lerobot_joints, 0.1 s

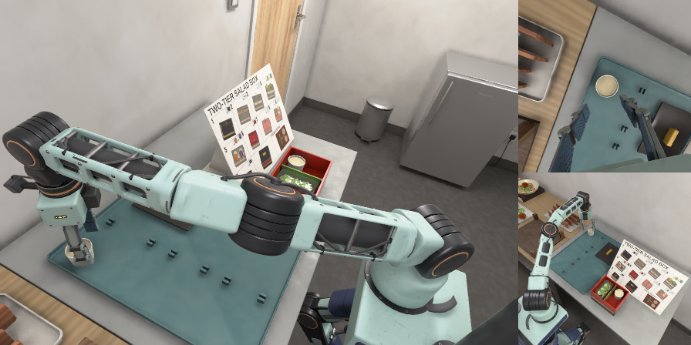R joints -42 69 -66 40 54 88 -32, 668 244 89, 6 -7 -100, 61 -79 10, 70. Torso joints 302. Base. Camera 229 491 663, 24 -73 -64, -90 -41 12
{"j1.pos": -41.6, "j2.pos": 69.3, "j3.pos": -66.0, "j4.pos": 40.3, "j5.pos": 54.2, "j6.pos": 88.4, "j7.pos": -32.4, "grip.pos": 50, "t1.pos": 302.2, "forward.pos": 0.0, "left.pos": 0.0, "turn_left.pos": 0.0}

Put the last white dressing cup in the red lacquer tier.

{"j1.pos": -41.2, "j2.pos": 69.6, "j3.pos": -65.9, "j4.pos": 39.4, "j5.pos": 54.3, "j6.pos": 88.6, "j7.pos": -32.1, "grip.pos": 50, "t1.pos": 302.2, "forward.pos": 4.8, "left.pos": 1.2, "turn_left.pos": 0.0}
